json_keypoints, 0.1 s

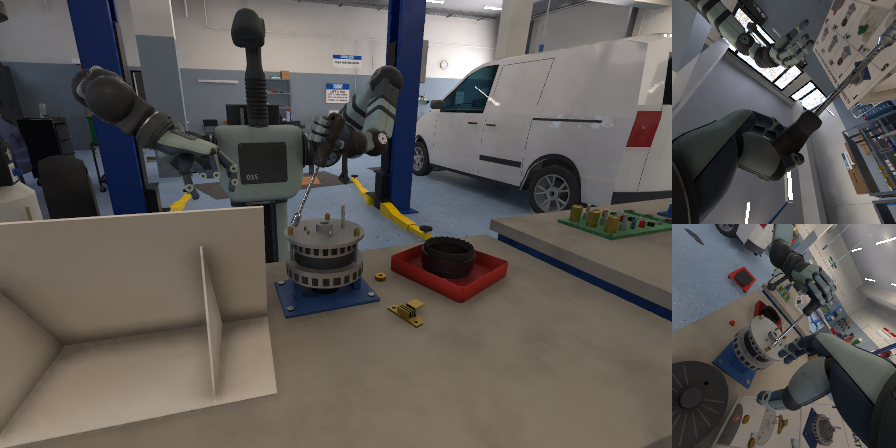R 551 -139 242, 3 21 -98, 11 97 22, 53, tips 13 7 104, 20 72 105, 6 72 106, -8 34 55. L 573 78 327, 100 -8 1, 8 92 -39, 17, tips 15 -24 103, 19 -53 104, 4 -53 104, -10 -54 101. Base. Camera 1192 -116 384, -90 30 -33, 31 95 1
{"right": {"points": [547.4, -165.1, 358.9, 547.0, -174.9, 233.9, 555.4, -104.0, 249.7], "thumb": [12.8, 6.6, 104.3], "index": [19.9, 72.3, 105.4], "middle": [5.5, 72.3, 105.6], "ring": [-8.3, 33.9, 55.2]}, "left": {"points": [452.9, 88.1, 326.2, 574.0, 95.1, 320.3, 571.1, 61.4, 334.5], "thumb": [15.2, -23.7, 103.2], "index": [19.4, -52.9, 104.3], "middle": [4.0, -53.0, 104.1], "ring": [-10.0, -54.4, 101.0]}, "base": [0.0, 0.0, 0.000]}

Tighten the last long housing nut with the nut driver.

{"right": {"points": [547.4, -165.3, 358.8, 547.0, -175.2, 233.7, 555.4, -104.0, 249.6], "thumb": [12.8, 6.8, 104.3], "index": [19.9, 72.7, 105.4], "middle": [5.1, 72.4, 105.1], "ring": [-8.8, 33.6, 54.5]}, "left": {"points": [452.3, 86.7, 324.5, 572.8, 86.7, 320.5, 571.1, 66.8, 328.8], "thumb": [18.6, -63.6, 80.3], "index": [16.2, -28.8, 92.4], "middle": [4.2, -43.0, 99.1], "ring": [-9.5, -47.5, 98.5]}, "base": [0.0, 0.1, 0.000]}
